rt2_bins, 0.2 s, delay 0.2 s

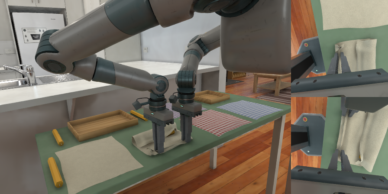R 336 -9 15, 0 0 -100, 100 -10 0, 12. L 355 134 15, -1 0 -100, 100 -10 -1, 11. Base. Camera -165 616 413, 75 -61 -25, -64 -77 -5

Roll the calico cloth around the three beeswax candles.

0 127 128 128 128 128 128 246 126 128 128 129 129 128 246 128 128 128
